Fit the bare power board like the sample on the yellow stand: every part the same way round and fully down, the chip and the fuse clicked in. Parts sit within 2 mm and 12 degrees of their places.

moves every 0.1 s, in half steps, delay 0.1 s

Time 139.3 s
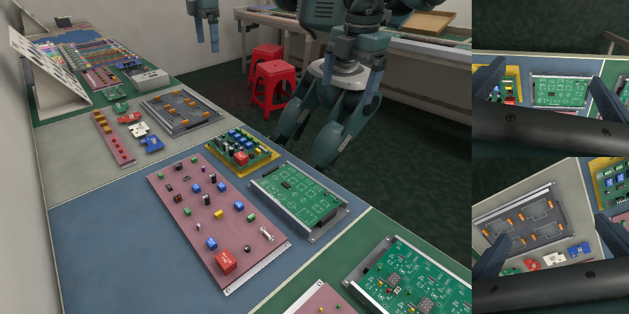C539 R475551449500600501544501410110e476510523 L559563386501600500544500410110e632501373

hold
B502503496
B508509487
B516518474
B522524465
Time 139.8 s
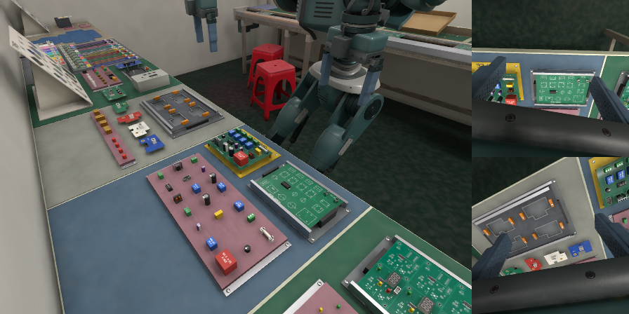C539 R473551449500600500541501409110e476510523 L554563383501600500540500409110e626501367

B524528460
B523527462
B519522469
B513513480
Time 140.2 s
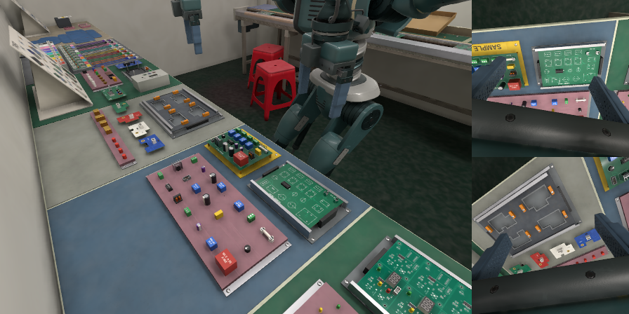C539 R464551447500600501531501405110e475510520 L537563373501600500530500405110e608501349

hold
hold
hold
hold
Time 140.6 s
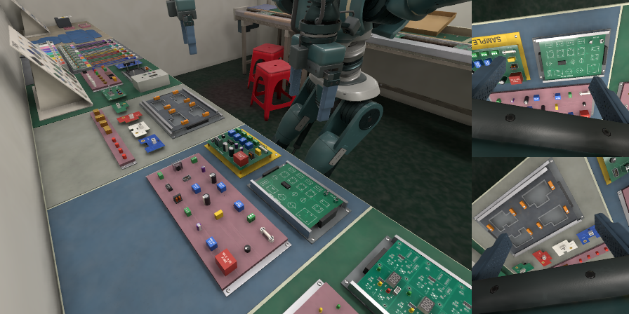C539 R463551448500600501530501404110e475510520 L535563372501600500529500404110e605501347

hold
hold
hold
R500502500 L500502500
R500514500e500514500 L500514500e500514500
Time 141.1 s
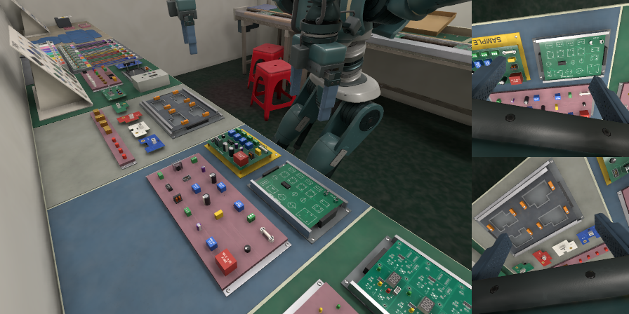C539 R462551448500600501530501404110e475510520 L535563372501600500529500404110e605501347

R500530500e500532500 L500530500e500532500
R500544500e500544500 L500544500e500544500
R500548500e500546500 L500548500e500544500
R500544500e500544500 L500544500e500544500
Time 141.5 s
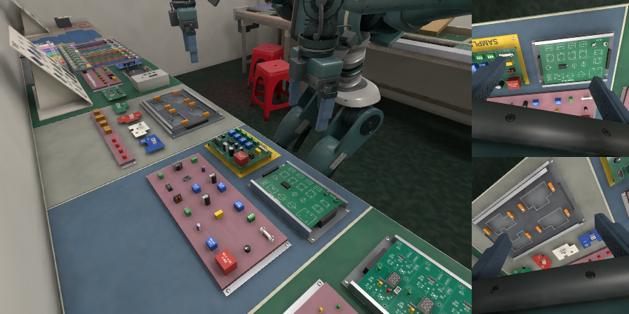C539 R462560448500600501530501404110e475518520 L535572372501600500529500404110e605509347

R500532500e500536500 L500532500e500536500
R500514500 L500514500e501518501
hold
L500500500
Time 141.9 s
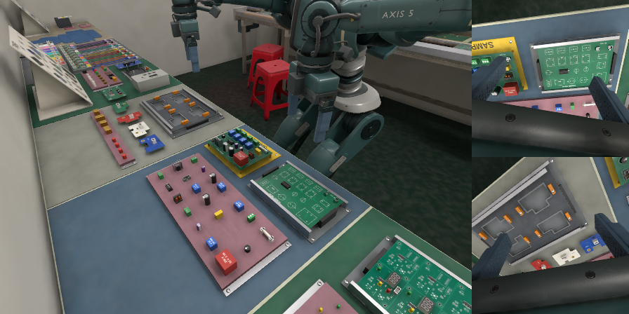C539 R462564448500600501529501404110e475523520 L535576372501600500529500404110e605514347

hold
hold
E502501
E512507
E527515
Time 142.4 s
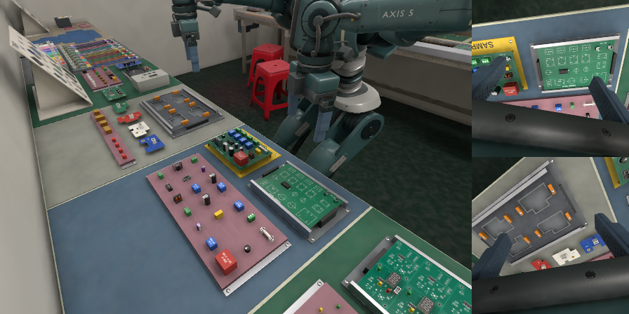C539 R462564448500600501530501404110e475523520 L535576372501600500529500404110e605513347

E533518
E526514
hold
hold
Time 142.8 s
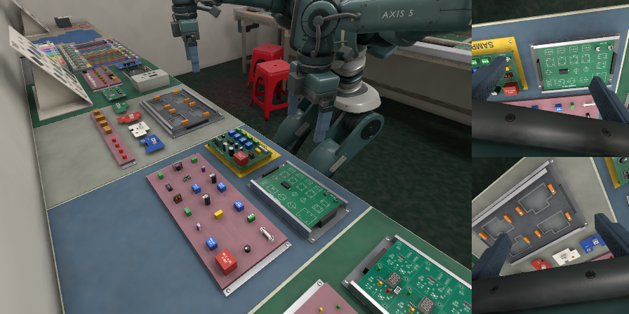C539 R462564448500600501530501404110e475523520 L535576372501600500529500404110e605513347

hold
hold
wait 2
L494492489500498500460
L486482478500496500460
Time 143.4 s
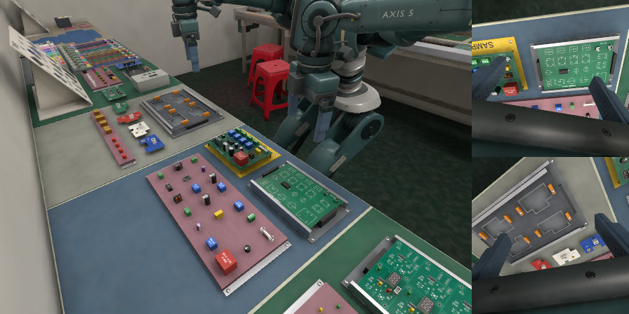C539 R462564448500600501530501404110e475523520 L535576372501600500529500404110e605513347

L474482459500492500460
L465490441500490500460
L457500427500486500460
L453510421500484500460
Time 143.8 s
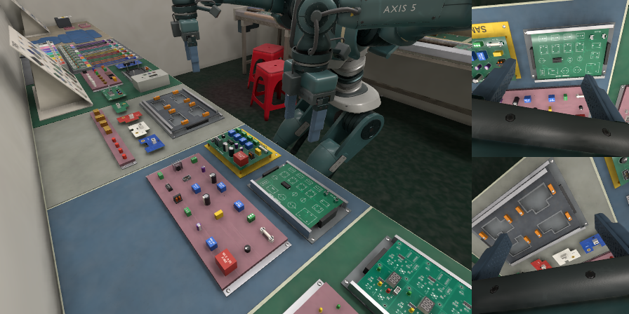C539 R462564448500600501530501404110e475523520 L529573362501600500535500406078e601511347

L449524419498486501460
L449534419498486501466
L449544419498484501500
L449550419500484503500
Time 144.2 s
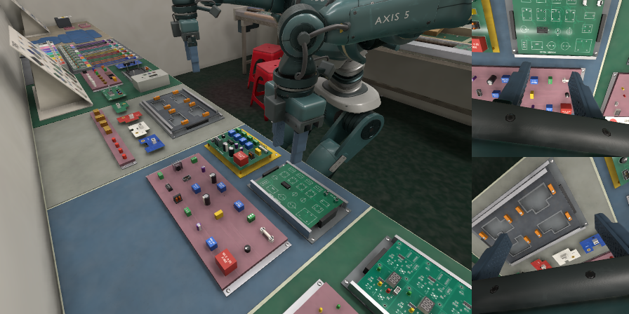C539 R462564448500600501530501404110e475523520 L519578344501600500546500411042e590507347

L449552419500486503500
L449554419498486501500
L452552423498486501500
L457548430500486503500
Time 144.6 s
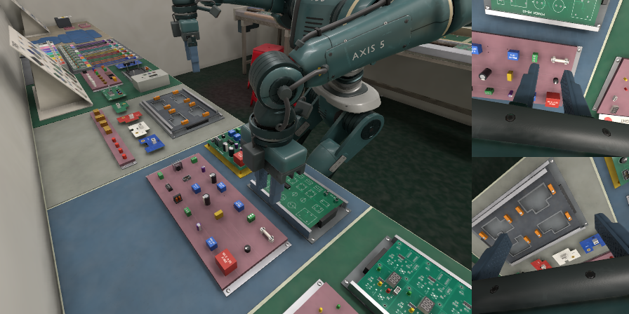C539 R462564448500600501530501404110e475523520 L509590327501600500555500416030e574509347

L469542448500490503500
L480534470498494501500
R500500500 L489518486
hold
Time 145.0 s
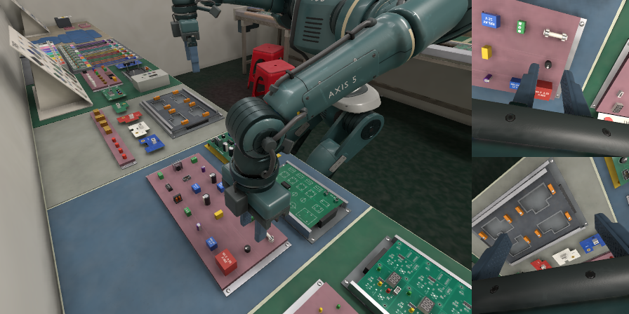C539 R462564448500600501530501404110e475523520 L503598317501600500560500420030e565513347

L500500500
hold
L500502500500500500489
L497514500
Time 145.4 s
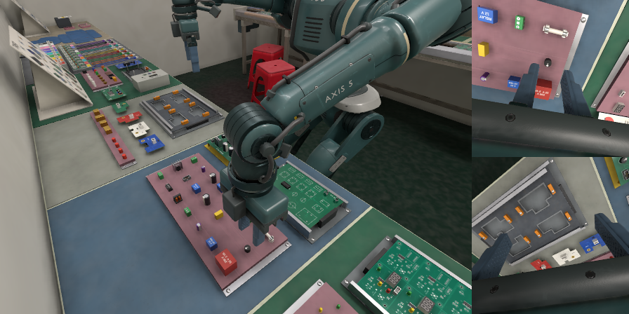C539 R462564448500600501530501404110e475523520 L503598317500600500560500420030e565513347

L493528500
L492534499
L492534499500502500500
L494530499
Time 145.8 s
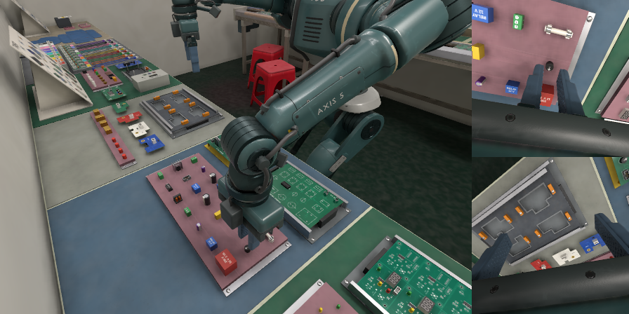C539 R462564448500600501530501404110e475523520 L501605317500600500560500420019e562517347

L497526500
L500520500
L500514500
L500510500
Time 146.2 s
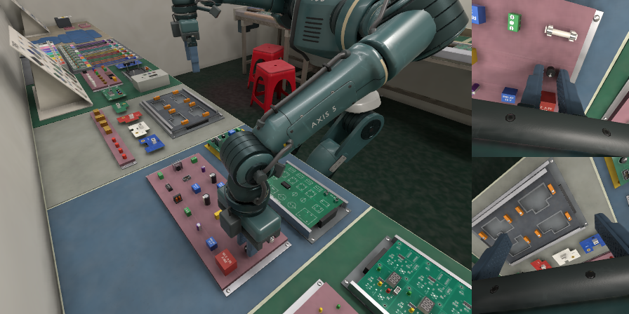C539 R462564448500600501530501404110e475523520 L501609317500600500560500420019e560519347

L500506500
hold
hold
L500500500500500500488
hold
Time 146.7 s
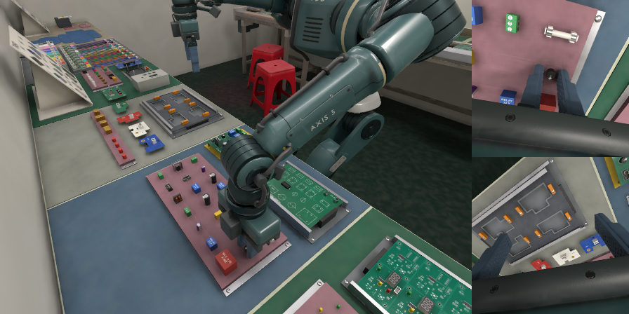C539 R462564448500600501530501404110e475523520 L501610317500600500560500420019e560519347

hold
hold
L500498500
L500488500500500500496
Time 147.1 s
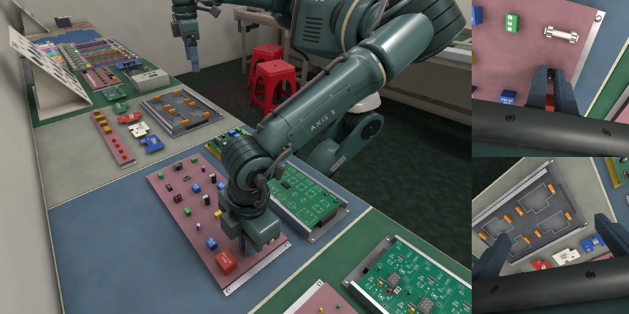C539 R462564448500600501530501404110e475523520 L501610317500600500560500420011e560519347

L501476502500498500500
L506468511500488500500
L511466524500476500500
L521468547500456500500
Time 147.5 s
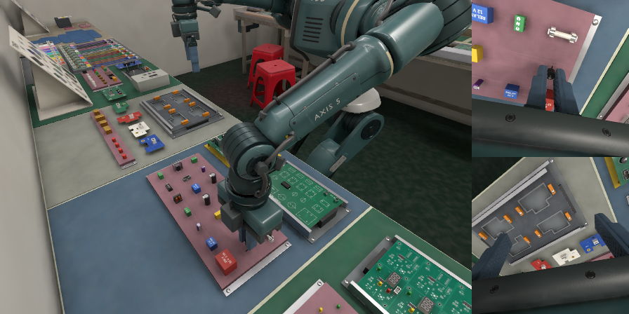C539 R462564448500600501530501404110e475523520 L502604319500600500566500425011e564515347

L529472568502434499500
L534480582502420499500e536450508
L536488591502412499500e531446514
L538494594500410500500e523448518
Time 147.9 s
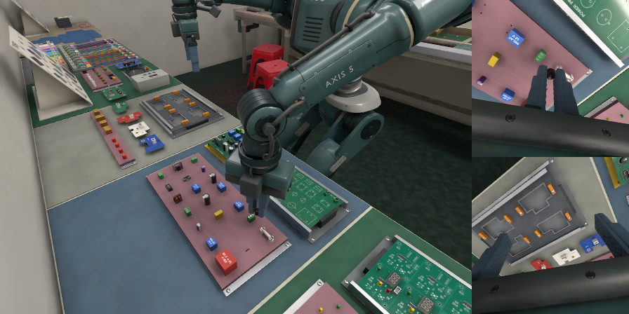C539 R462564448500600501530501404110e475523520 L508599336500600500595500470011e571505349

L539498595500410500500e514448522
L538500594503410500500e500446527
L537502590503412500500e491448532
L531504574502426499500e496468521
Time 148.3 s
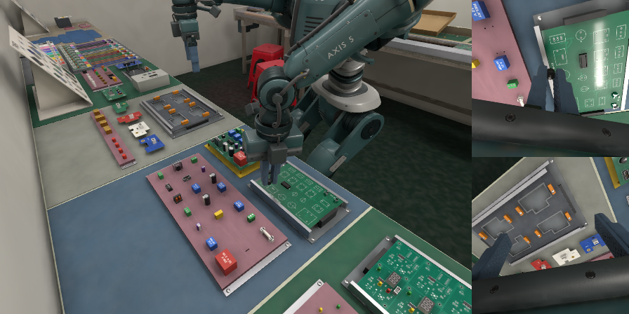C539 R462564448500600501530501404110e475523520 L516599356500600500594500534011e572493354

L523508558502444499500e497484512
L514514535501464502500e492494506
L506520515500482500500
L502522506
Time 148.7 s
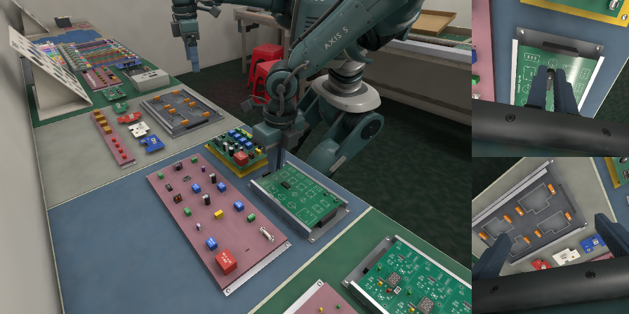C539 R462564448500600501530501404110e475523520 L520601364500600500580500560011e570491356

L498522501
L499514498
hold
hold
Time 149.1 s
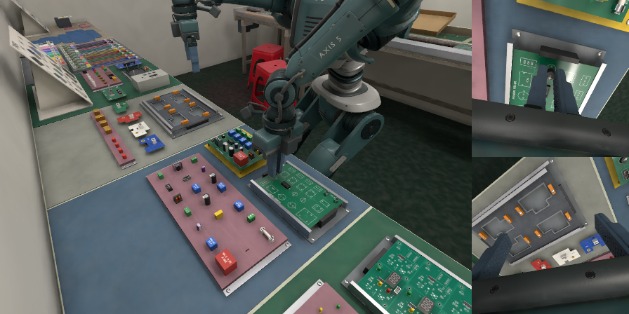C539 R462564448500600501530501404110e475523520 L520604364501600500580500560011e568492356

hold
L501504502
L501508502e501510494
L501510502e503516490
L500510500e504516489
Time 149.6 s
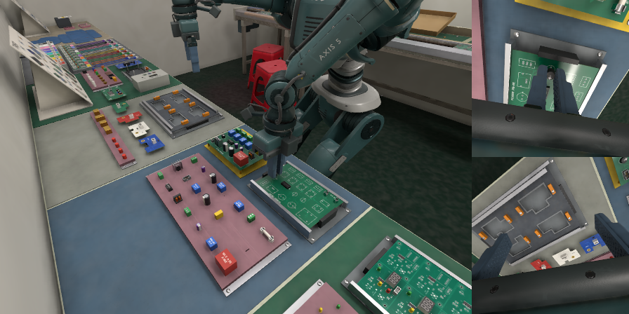C539 R462564448500600501530501404110e475523520 L520606365501600500580499560011e568494355

L499508498e500510493
L499506498e498506497
L500504500e497504500
Le500502500
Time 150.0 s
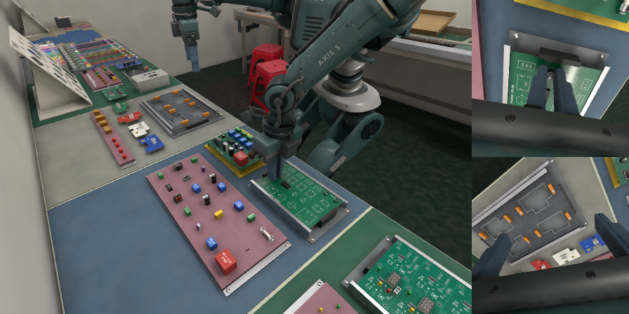C539 R462564448500600501530501404110e475523520 L520607365501600500580500560011e568495354

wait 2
L501502502499500498510
L500502500499500498508
L500502500500500500500
hold
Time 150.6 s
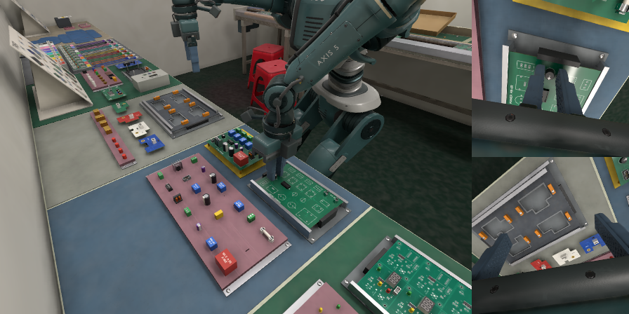C539 R462564448500600501530501404110e475523520 L520607365501600499580499560019e568495354

L500490500
L499478498
L499466498
L498460497
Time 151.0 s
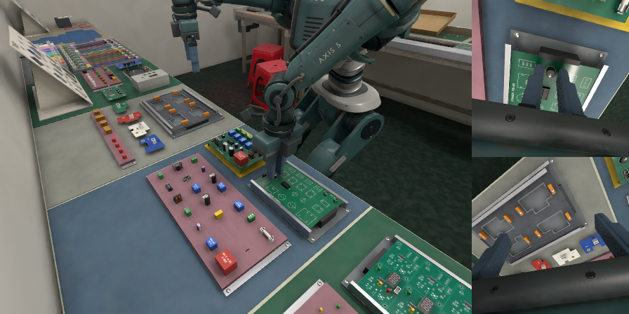C539 R462564448500600501530501404110e475523520 L520604364501600499580500560019e571494354

L496456495
L495454494
L494456495502500499500
L494460495
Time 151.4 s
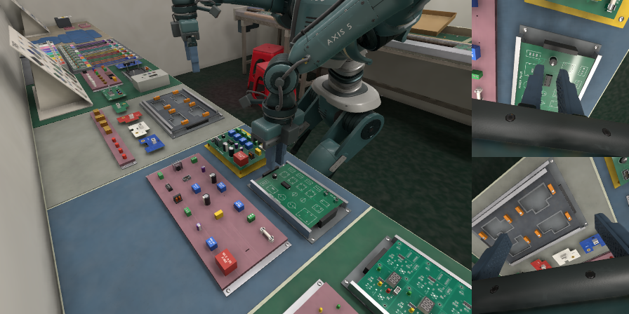C539 R462564448500600501530501404110e475523520 L519595363501600499580500560019e576491355

L496468495
L498474497
L499484498
hold
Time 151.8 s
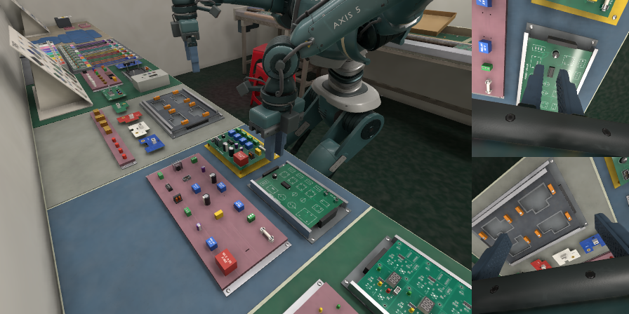C539 R462564448500600501530501404110e475523520 L518588362501600500580499560019e579490356

hold
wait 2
L502498496
L503496490500496503500
L507492482500494503500
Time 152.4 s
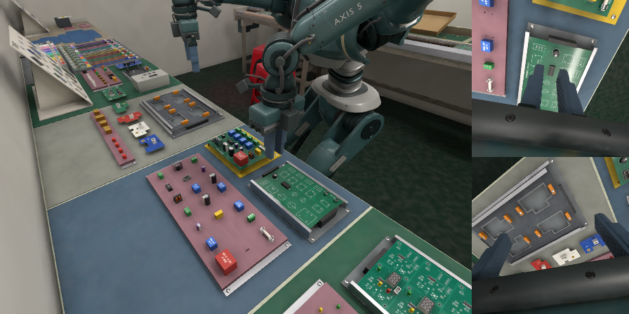C539 R462564448500600501530501404110e475523520 L518588362501600500580499560019e580490356

L510490477500492503500
L513490470497492502500
L516488465497490502500e535508494
L520488463498488504500e543514490
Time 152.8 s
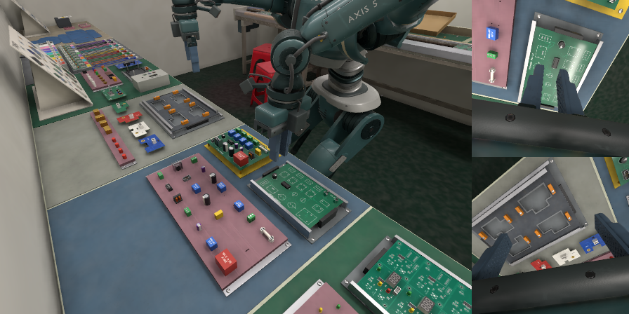C539 R462564448500600501530501404110e475523520 L520586357499600499576502565019e586491355

L524488462501486504500e548518491
L528492461501486504500e550520493
L528494461501486504500e551526491
L528498464502484503500e550532490
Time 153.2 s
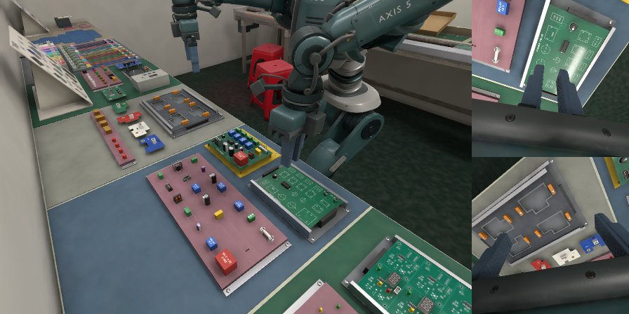C539 R462564448500600501530501404110e475523520 L526584349496600499569504572019e597496353

L529502468505486504500e547538489
L527508472505488504500e546546488
L523512480507488502500e540552487
L519518486508490504500e534554489
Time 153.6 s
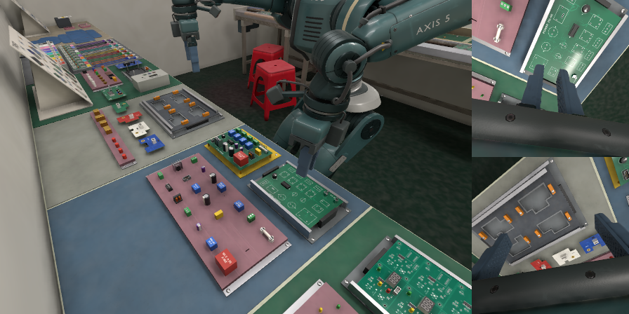C539 R462564448500600501530501404110e475523520 L531584342492600502562503579019e607505351

L512522493510492503500e529556488
L504524499510496503500e518560487
L498526504508498501500e510560487
L491526512510502500500e499564486
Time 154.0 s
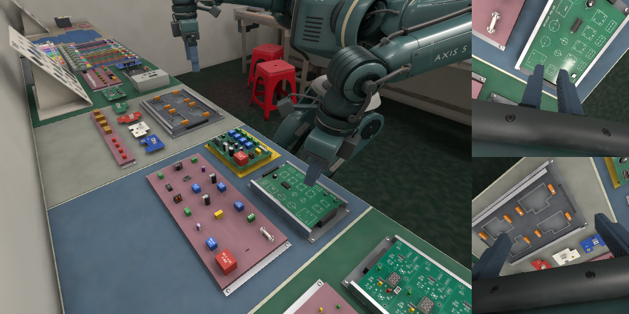C539 R462564448500600501530501404110e475523520 L533589341490599508558499582019e611517348

L484524515509504498500e491564484
L476520518507506500500e482556486
L471518522504510499500e478546487
L468514521502512499500e468540487
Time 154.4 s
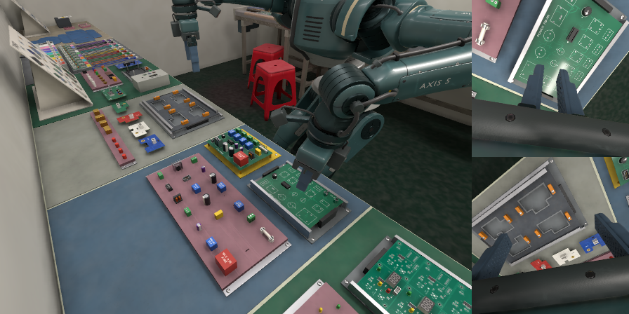C539 R462564448500600501530501404110e475523520 L529594345490598514560494579019e608530345

L464508522500512497500
L464504522500512497500
L464498519496514498500e458526491
Re502498499 L463494518493514498500e457512493
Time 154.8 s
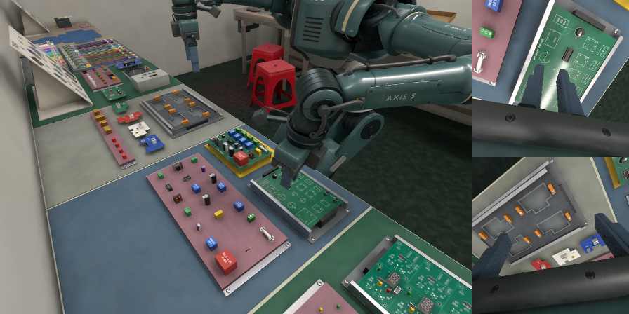C539 R462564448500600501530501404110e475522520 L522595349493599516568493573019e599537343

L464490515493514498500e456504491
L464486512492514496500e454500492
L467484510490512497500e459498496
L473484508490510497500e465494496
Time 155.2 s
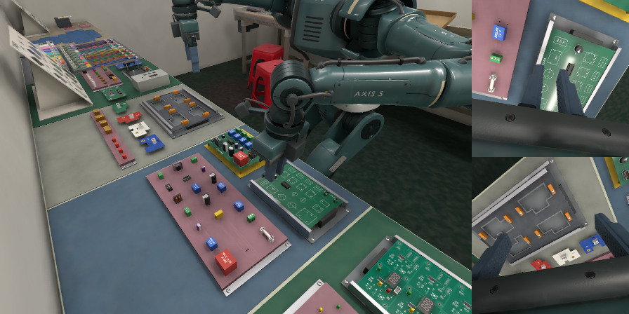C539 R462564448500600501529501404110e475523520 L514593352497599510575495566019e590537342

L476484505490508497500e470492497
L480484503492508499500e474494499
L484486502492506499500e479492498
L486488501492506499500e482492499
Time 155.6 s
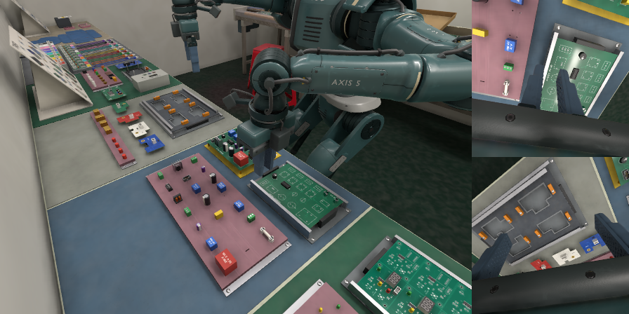C539 R462564448500600501530501404110e475523520 L510590353499600504579498562019e584535342

L490490500494504499500e484494499
L494494499497502500500e492496499
hold
hold
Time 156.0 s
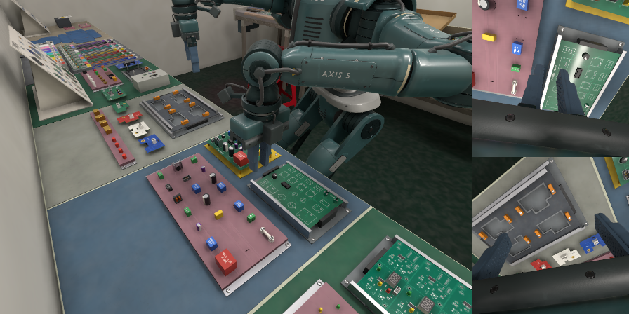C539 R462564448500600501530501404110e475523520 L508588353500600500580500560019e582534342

hold
L491500494
L480500487
L462504476
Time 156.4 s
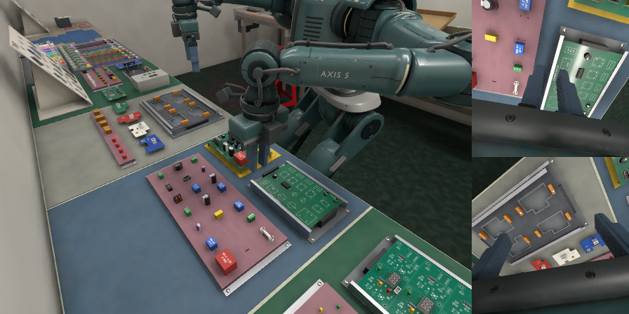C539 R462564448500600501530501404110e475523520 L506588351500600500580500560019e581534342

L448510464499500498500
L433520455
L428528451
L427534450
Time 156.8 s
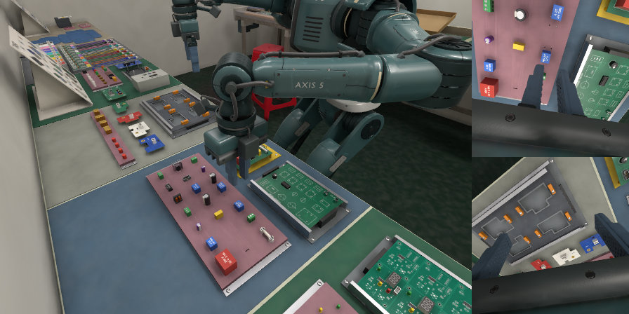C539 R462564448500600501530501404110e475523520 L493592342501600500580499560019e568536343

L427538450e422506523
L431540452
L437536457498502501500
L456536468
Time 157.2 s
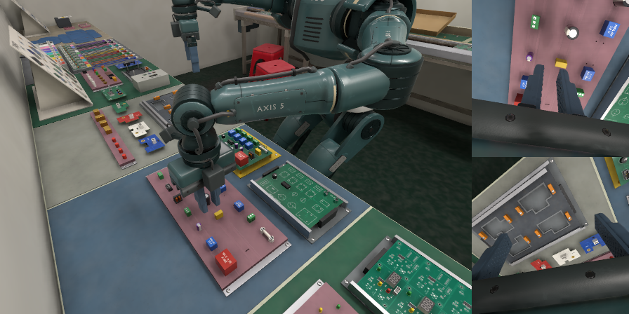C539 R462564448500600501530501404110e475523520 L479600332501600500580499560019e551538349

L470530480
L487518490
hold
hold
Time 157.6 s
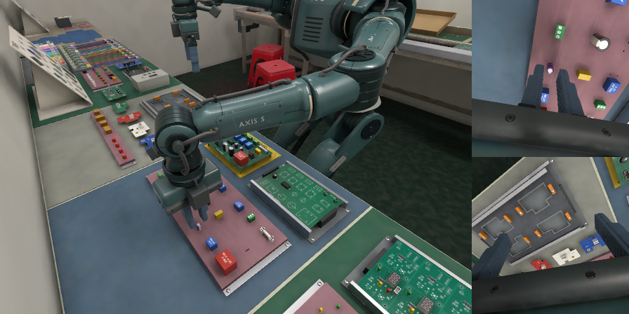C539 R462564448500600501530501404110e475523520 L475604330501600500581499559019e546540352

hold
L500508500499500498500
L500518500
L500520500499500498500
L500514500
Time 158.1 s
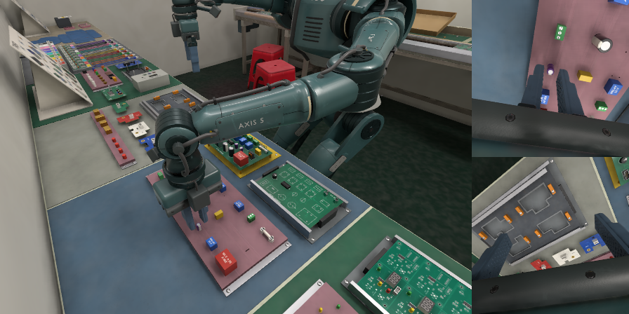C539 R462564448500600501530501404110e475523520 L475607330502600499581499559019e545542353

L500508500
L500506500
hold
hold
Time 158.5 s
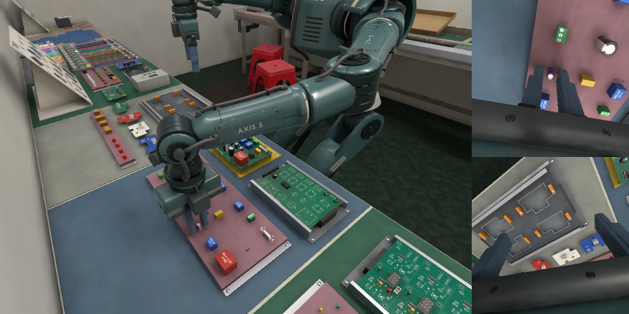C539 R462564448500600501530501404110e475523520 L475609330502600499581499559019e545542353

hold
L500500500500500500488
hold
hold
hold
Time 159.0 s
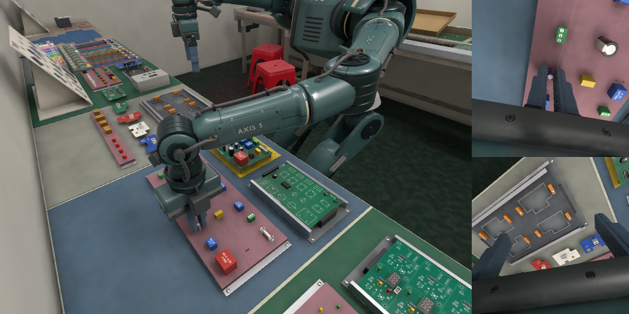C539 R462564448500600501530501404110e475523520 L475609330502600499581499559009e545542353

L500492500
L500480500500500500496
L507472502500504500500
L518468504500512500500
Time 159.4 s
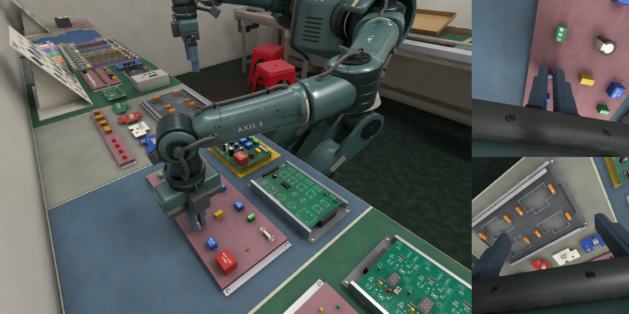C539 R462564448500600501530501404110e475523520 L475606330502600499581499559009e546541352

L536470508500528500500
L559472515500546500500
L578480521500560500500
L590488523500568500500e595486466
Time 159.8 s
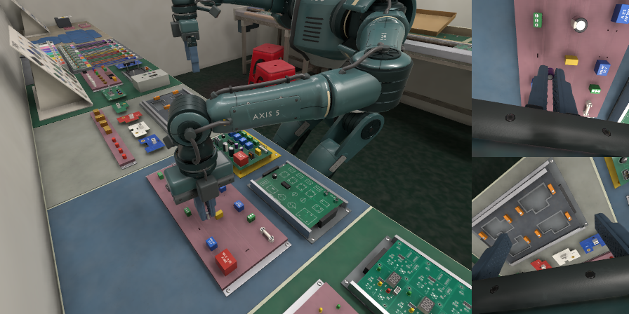C539 R462564448500600501530501404110e475523520 L485600332501600498593500537009e561538345

L595496523500574497500e596488475
L594500525500574497500e597490482
L595502523500574497500
L594502525502574499500
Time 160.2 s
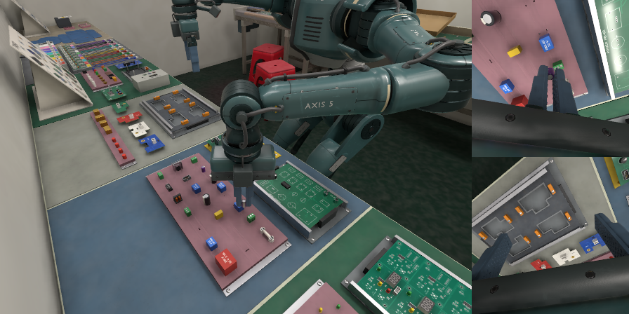C539 R462564448500600501530501404110e475523520 L504598338500600497599499485009e581536342

L595500526502574499500
L594500525500574497500
L586504521500568497500
L569506518502554499500
